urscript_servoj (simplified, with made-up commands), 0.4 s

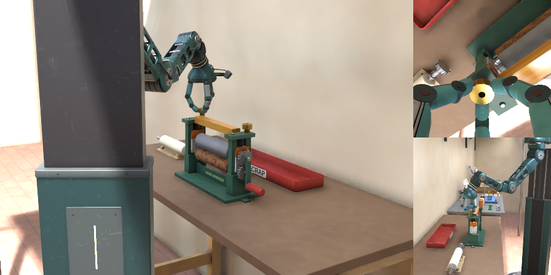R joints 23 42 74 -11 -78 -165, 600 -241 241, -1 0 -100, -78 63 0, 23, tips 0 -20 152, 17 10 152, -16 9 152. Torso joints 782. Base. Camera -1206 -201 574, 97 -3 -24, -3 -100 1
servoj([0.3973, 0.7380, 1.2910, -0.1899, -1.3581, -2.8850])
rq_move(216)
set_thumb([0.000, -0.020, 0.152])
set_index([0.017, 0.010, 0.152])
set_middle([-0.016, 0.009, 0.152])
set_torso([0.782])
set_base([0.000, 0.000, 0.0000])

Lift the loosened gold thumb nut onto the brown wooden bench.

servoj([0.4097, 0.7372, 1.3159, -0.1411, -1.3643, -2.9476])
rq_move(242)
set_thumb([0.000, -0.005, 0.145])
set_index([0.000, -0.001, 0.142])
set_middle([0.004, -0.002, 0.140])
set_base([0.000, 0.000, 0.0001])
